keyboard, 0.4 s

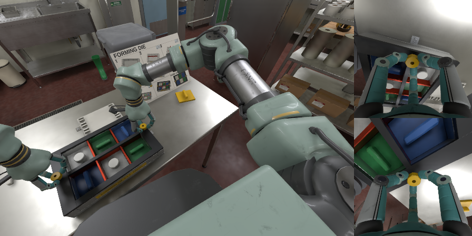R -149 505 376, 0 100 0, 37 0 93, 26, tips 0 -20 147, 19 11 147, -19 11 147. L -418 505 163, 0 100 0, -100 0 9, 25, tips 0 20 146, 18 -12 147, -19 -9 147. Base. Head -27 50. Camera 590, 0 77 64, 100 0 0

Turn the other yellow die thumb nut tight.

R> w1 e44 x18 thumb 0 10 -6 index -13 -7 -7 middle 12 -8 -7 L> d1 r1 e44 x17 thumb 0 -7 -3 index -8 6 -5 middle 9 4 -6
